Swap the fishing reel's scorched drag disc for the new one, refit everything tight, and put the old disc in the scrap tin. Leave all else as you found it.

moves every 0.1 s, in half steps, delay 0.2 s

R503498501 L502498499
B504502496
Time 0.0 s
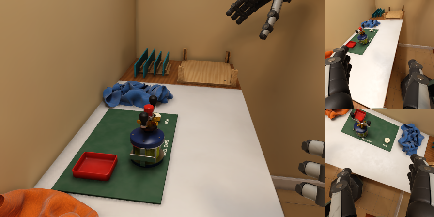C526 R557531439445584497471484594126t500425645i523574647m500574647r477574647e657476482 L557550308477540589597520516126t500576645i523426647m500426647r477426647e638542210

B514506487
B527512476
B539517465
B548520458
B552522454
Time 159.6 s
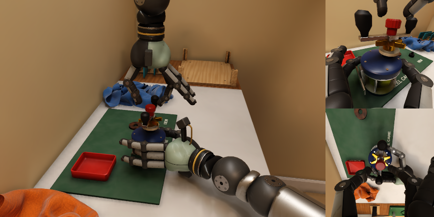C526 R492572401500600500599500515036t500472644i523603629m500526646r477603629e554470433 L492595396427507568568500573080t500553645i523423645m500455646r477423645e588583284

R503498498500390500500e497506499
R501496497500390500500
R502500499501392502500e496506498
R502498496501390502500
R503500498501392502500e497506499
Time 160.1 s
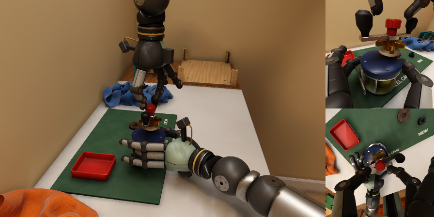C526 R492572401500600500536501593036t500472644i523603629m500526646r477603629e554471433 L492595396427507568568500573080t500553645i523423645m500455646r477423645e588583284

R502504496501404502500t500502500m500498500
R503520498500438500500t500505500m500496500
R501522497500468500500t500508500m500496500
R502514499t500504500m500496500
Rt500504500m500496500 Lt500459493m500555480
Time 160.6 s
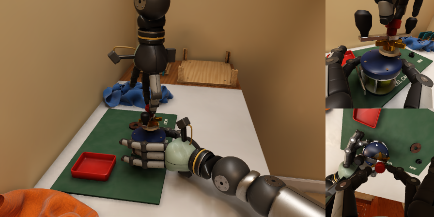C526 R492576401500600499466501594029t500476644i523603629m500523646r477603629e553472433 L492595396427507568568500573080t500553645i523423645m500455646r477423645e588583284

Rt500504500m500496500
R502496496m500496500
Rt500505499i500499501m500491497r500499501
Rt500513495i500495505m500478491r500496503
Rt500520491i500494505m500467483r500493506
R502496496t500521490i500494505r500493505
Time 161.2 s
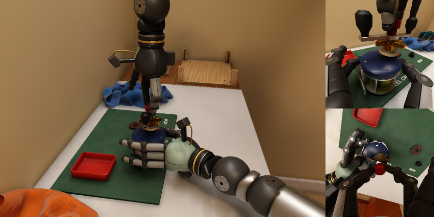C526 R492576401500600499466501594022t500479645i523602629m500519646r477602630e553472433 L492595396427507568568500573080t500553645i523423645m500455646r477423645e588583284

R502496496t500522490i500494505m500467483r500494505
Ri500494505r500494505
Ri500493505r500493504
Rt500523490m500465481r500494504
R502496496500520500500t500531484m500455471r500496503
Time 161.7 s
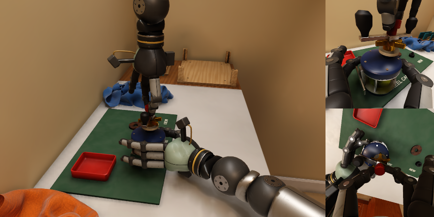C526 R492576401500600499466500594019t500481644i523594637m500518646r477593637e553472433 L492595396427507568568500573080t500553645i523423645m500455646r477423645e588583284

R502496496500546500500t500532483i500496502m500454469r500493504
R503496498500574500500i500495503r500496502
R503496498500596500500i500495503r500499500
R503496498499606498500i500495503r500498501
R502496496499608498500r500496502
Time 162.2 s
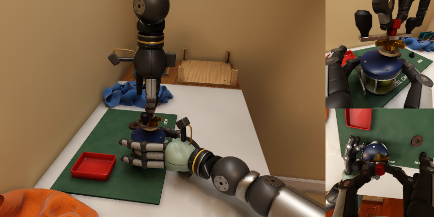C526 R492576401500600500508500600018t500481644i523586641m500518646r477584643e553475435 L492595396427507568568500573080t500553645i523423645m500455646r477423645e588583284

R501496497500608500500
R502496496498610501500
R502498496498608501500e497506499
R502498496499608498500r500498501
R501498494499610498500e496498493
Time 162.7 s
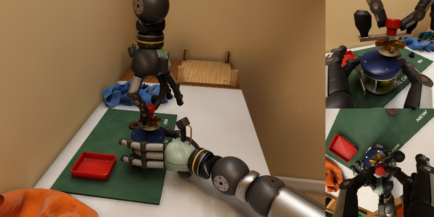C526 R492576401500600500589500545018t500482644i523582644m500518646r477581644e553480437 L492595396427507568568500573080t500553645i523423645m500455646r477423645e588583284

R501498494498610501500e498498497
R501498494500608500500e498500497
R502498496500608500500e497500495
R499498496500608500500
R499498496498608501500e498498497
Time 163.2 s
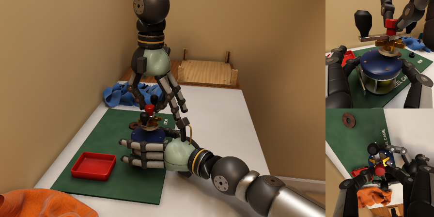C526 R492576402500600500585500447018t500482644i523582644m500518646r477579645e553480436 L492595396427507568568499573080t500553645i523423645m500455646r477423645e588583284

R499498496498600501500
R499498496500584500500e494504494
R499498496500574500500e496496493
R499498496498566501500
R499498496498558501500
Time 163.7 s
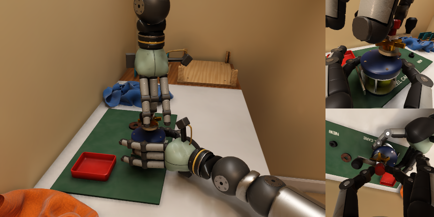C526 R492576401500600500509500400018t500482644i523582644m500518646r477579645e552480436 L492595396427507568568499573080t500553645i523423645m500455646r477423645e588583284

R498498497500550500500
R498498497500532500500
hold
hold
R499498496500508500500e497490492
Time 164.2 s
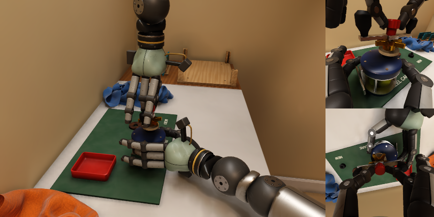C526 R492576401500600500468500405018t500481644i523582644m500518646r477579645e552482437 L492595396428507569569499573080t500553645i523423645m500455646r477423645e588583283

R499498496500514500500e497488492
R499498496501516502500
R499498496501514502500e498492494
R499498496500510500500
hold
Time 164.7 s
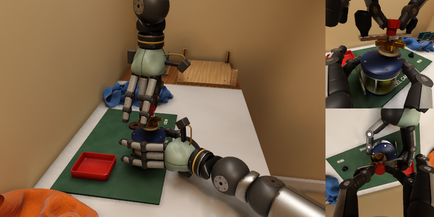C526 R492576401500600500459500409018t500481644i523582644m500518646r477579645e553479436 L492595396428507569569499573080t500553645i523423645m500455646r477423645e588583283

hold
R499498496498506501500
R499498496498514501500
R501498497500516500500
R499498496501516502500
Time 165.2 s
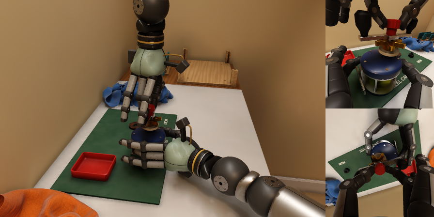C526 R492576401500600499453500412018t500481644i523582644m500518646r477579645e553480436 L492595396428507569569499572080t500553645i523423645m500455646r477423645e588583283

hold
R499498496500504500500
hold
hold
R499498496501508502500
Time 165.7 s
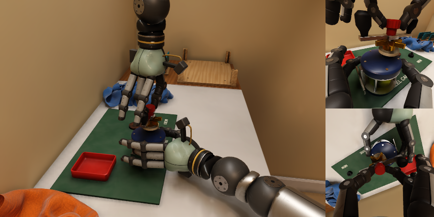C526 R492576401500600500446500416018t500481644i523582644m500518646r477579645e552480436 L492595396428507569569499572080t500553645i523423645m500455646r477423645e588583283

R499498496501514502500
R501498497500516500500
R501498497498516501500
R499498496498512501500
hold
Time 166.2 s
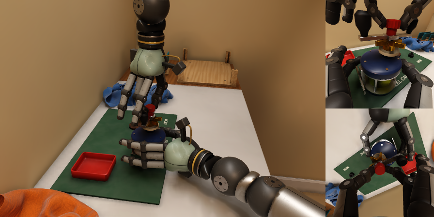C526 R492576401500600500438500421018t500481644i523582644m500518646r477579645e553481437 L492595396428507569569499572080t500553645i523423645m500455646r477423645e588583283

hold
R499498496500510500500
R499498496500518500500
R499498496501520502500e497498495
R499498496501520502500t500524488m500463479
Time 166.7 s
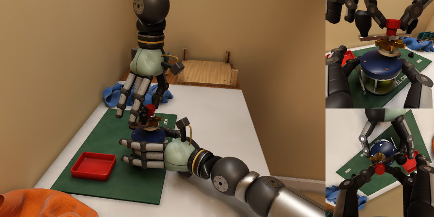C526 R492576401500600499433500426018t500481644i523582644m500518646r477579645e553481437 L492595396428507569569499572080t500553645i523423645m500455646r477423645e588583283

R499498496500508500500t500509497m500486495e495494492
R501500494500494500500t500499500m500500501e495494492
R501500494500492500500m500501500
hold
Rt500501499m500501499
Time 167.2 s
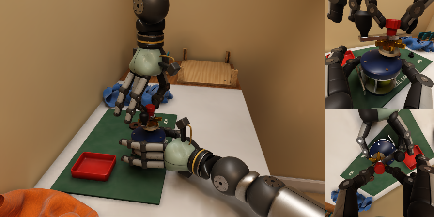C526 R492576401500600500428500431021t500479644i523582644m500518646r477579645e552480436 L492595396428507569569500573080t500553645i523423645m500455646r477423645e588583284

R502498496t500499500m500503500 Lt500468496m500544488
R502490496t500495500i500507496m500507500r500508496 L504498495t500489500m500516499
R502478496t500494500i500512493r500514492 Lt500501500m500500501
R503462498t500494500i500512492r500517489 Lm500499500
R503452498t500497500i500510493r500514490e506470494
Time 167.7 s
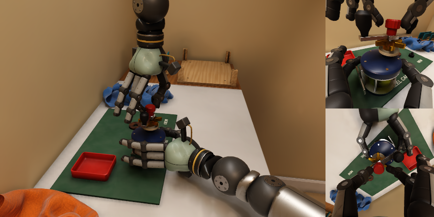C526 R492574401500600500428500430032t500474645i523587641m500524646r477586642e553479436 L492596396427507568569500573083t500554645i523423645m500454647r477423645e588583284

R503458498t500499500i500508494r500510492e505464490 Lt500500501m500499499
R503472498t500501500i500508493r500507494e502474489 L502496496t500502501i500498499m500497500r500498499
Re500488493 Lt500507501i500491495m500491500r500491495
Ri500504496 Lt500512500i500486493m500486500r500486493
R502498499 Lt500513499i500482489m500486500r500482489
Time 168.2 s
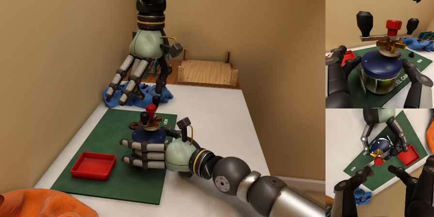C526 R492566401500600500428500430036t500472645i523599633m500526646r477601630e554472435 L492595395427507568568500573091t500558646i523421644m500450647r477420644e588583283

Ri500504496 Lt500508499i500485491r500485491
Lt500502500i500489492r500489492
Lt500499500i500493495r500493495
Rt500498501m500502501 Lt500498500i500496497r500496497
Rt500486505m500514504 Lt500497500
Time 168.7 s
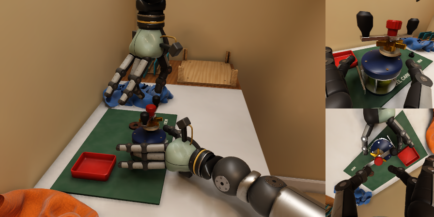C526 R492566401500600500428500430036t500472645i523598633m500526646r477602629e555472435 L492595396427507568568500573115t500569645i523400631m500437647r477400631e588583283

Rt500473505i500504496m500531504
Rt500461501m500541500
Rt500464497m500535496
Ri500506494m500521496
Rt500485496
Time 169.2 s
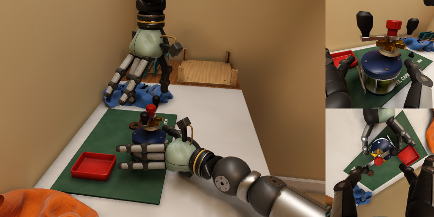C526 R492566401500600500428500430108t500439649i523598633m500565649r477602629e555472435 L492595396427507568568500573112t500566645i523398630m500436647r477398630e588583283

hold
Ri500504496
R501496502500498500500t500501499m500497500 L509498492
R497490509500494500500t500506500m500493500 L518496481
R491492530501486502500t500509500m500490500 L532496469
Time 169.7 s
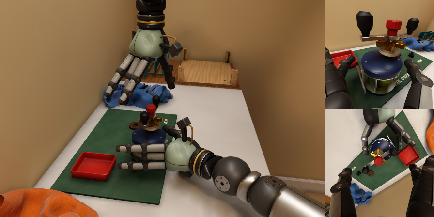C526 R492566402500600500429500430126t500426645i523599633m500573647r477602629e555471435 L493595395427507568568500573112t500566645i523398629m500436647r477398629e589584283

R484504553501476502500t500511499m500490499 L543492460
R476516573500470500500t500509499i500504496m500489499 L543486453
R470528586500464500500t500508499m500489499 L534474449498498497500
R468540586501462502500t500506500m500489500 L513456446492494491500
R471552581501464502500t500506500m500489500 L493434442486490483500e502500477
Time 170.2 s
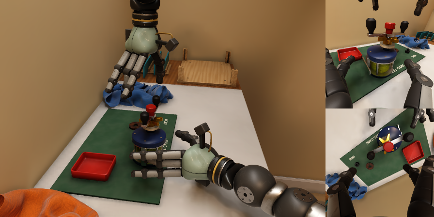C526 R486568418500600499447500415100t500439645i523598633m500557646r477602629e555473437 L502592384427509568568500573112t500566645i523398629m500436647r477398629e598586272

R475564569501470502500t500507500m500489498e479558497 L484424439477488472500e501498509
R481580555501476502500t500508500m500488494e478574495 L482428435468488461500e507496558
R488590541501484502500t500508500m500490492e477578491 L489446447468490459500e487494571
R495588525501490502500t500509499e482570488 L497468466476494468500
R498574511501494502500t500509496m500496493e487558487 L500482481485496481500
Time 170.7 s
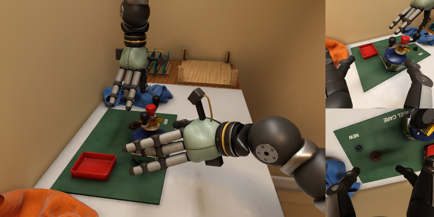C526 R480588436500600499470499404073t500448645i523598633m500539641r477602629e550489436 L499576368428543554560500580112t500566645i523398629m500436647r477398629e599585277

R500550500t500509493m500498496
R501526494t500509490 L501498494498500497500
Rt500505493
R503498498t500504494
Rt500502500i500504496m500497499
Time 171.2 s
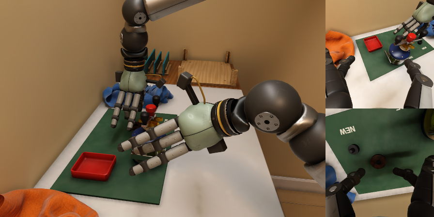C526 R479601437500600500473500404056t500461637i523598633m500535635r477602629e548498434 L499574366432553550559500581112t500566645i523398629m500436647r477398629e593585280

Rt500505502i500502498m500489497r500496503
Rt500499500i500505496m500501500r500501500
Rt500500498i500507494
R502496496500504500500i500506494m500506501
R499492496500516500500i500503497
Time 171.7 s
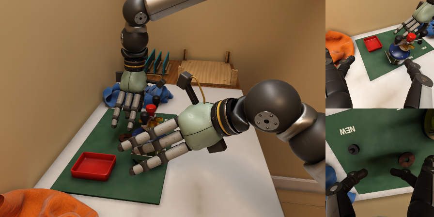C526 R479601437500600500473499404050t500464635i523600632m500532634r477602630e548498434 L498574366432553550559500581112t500566645i523398629m500436647r477398629e592585280

R496488491500536500500
R492482484502562499500
R487482473501582497500
R489490457499594498500
R492502443500594500500
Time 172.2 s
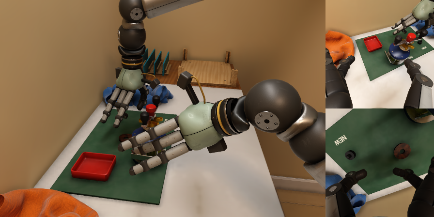C526 R477598434500600500434500425053t500464633i523603629m500535635r477603629e546500431 L499574366432553550559500581112t500566645i523398629m500436647r477398629e592584280

R496512438500584500500
R498516442500568500500e483518473
R500512460500548500500
R501504476500528500500
R502500489
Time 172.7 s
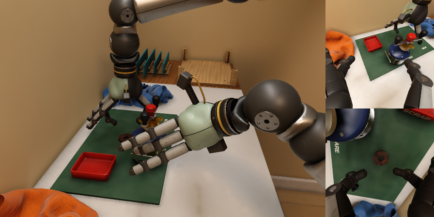C526 R475601420500600500401500485053t500464633i523603629m500535635r477603629e544504426 L499574366432553550559500581112t500566645i523398629m500436647r477398629e592585280

hold
hold
hold
R502510499
R501522497
R501528497
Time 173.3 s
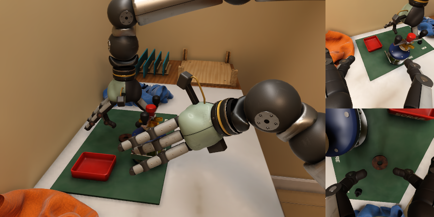C526 R474602419500600500400500490053t500464633i523603629m500535635r477603629e543506425 L499574366432553550559500581112t500566645i523398629m500436647r477398629e592585280

R501526497
R503524498
R503520498t500502497m500498498
R503518498t500505496m500495496
R503514498499500503500t500508496m500492496
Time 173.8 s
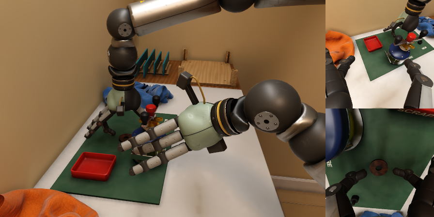C526 R474610419501600500400501490053t500464633i523603629m500535635r477603629e542510423 L498574366432553550559500581112t500566645i523398629m500436647r477398629e592585280

R503508498t500508498m500496498
Rm500497499
Rt500497501
Rt500495502i500498502m500496499r500499501
Rt500497502i500495504m500493498r500495505
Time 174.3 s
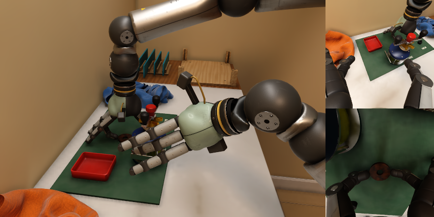C526 R474613419499600500400499490039t500472629i523603629m500529631r477603629e543512423 L499574366432553550559500581112t500566645i523398629m500436647r477398629e592585280

Ri500494505m500494498r500494505
R503498498t500503498i500494505m500493499r500494505
Rt500504497i500494505r500495504
Ri500494505r500495504
Ri500494504
